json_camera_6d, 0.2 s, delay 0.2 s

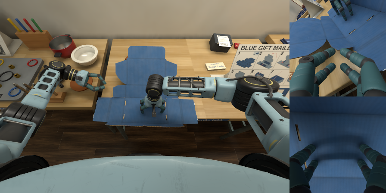R 40 66 672, 0 49 87, -100 1 -1, 87, tips 19 -52 131, 19 51 131, -19 52 131, -19 -51 131. L -232 -66 682, 88 29 38, -34 94 7, 8, tips 18 12 131, 19 -12 131, -19 -12 131, -19 13 131. Base. Head 0 60. Camera 633, 0 -49 -87
{"right": {"position": [0.040, 0.066, 0.672], "rotation": [0.014, 0.871, -0.491, -1.000, 0.010, -0.009], "gripper": 0.087, "thumb": [0.019, -0.052, 0.131], "index": [0.019, 0.051, 0.131], "middle": [-0.019, 0.052, 0.131], "ring": [-0.019, -0.051, 0.131]}, "left": {"position": [-0.232, -0.066, 0.682], "rotation": [0.339, 0.189, -0.922, -0.337, 0.939, 0.068], "gripper": 0.008, "thumb": [0.018, 0.012, 0.131], "index": [0.019, -0.012, 0.131], "middle": [-0.019, -0.012, 0.131], "ring": [-0.019, 0.013, 0.131]}, "base": [0.000, 0.000, 0.000], "head": [-0.008, 1.055]}

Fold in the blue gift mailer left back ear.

{"right": {"position": [0.041, 0.072, 0.682], "rotation": [0.007, 0.870, -0.493, -1.000, 0.007, -0.002], "gripper": 0.090, "thumb": [0.019, -0.052, 0.131], "index": [0.019, 0.055, 0.131], "middle": [-0.019, 0.052, 0.130], "ring": [-0.019, -0.052, 0.131]}, "left": {"position": [-0.234, -0.074, 0.707], "rotation": [0.172, 0.694, -0.699, -0.641, 0.618, 0.455], "gripper": 0.005, "thumb": [0.018, 0.011, 0.131], "index": [0.019, -0.011, 0.131], "middle": [-0.019, -0.011, 0.131], "ring": [-0.019, 0.011, 0.131]}, "base": [0.000, 0.000, 0.000], "head": [-0.009, 1.055]}
